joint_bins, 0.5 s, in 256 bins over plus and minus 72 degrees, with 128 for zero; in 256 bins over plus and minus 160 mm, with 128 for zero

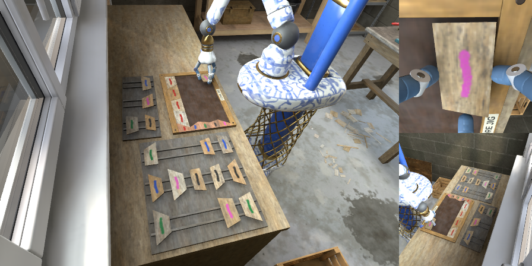R joints 69 45 37 129 -35 29 -155, 332 -143 26, -4 23 -97, -86 48 15, 62, tips 0 -38 147, 32 19 147, -36 21 147. Torso joints 577. Base. Camera 699 837 781, -23 -61 -76, -96 25 10

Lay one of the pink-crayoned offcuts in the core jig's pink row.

128 128 128 128 128 128 128 137 128 118 128 137 134 128 127 128 128 128 128 128 128
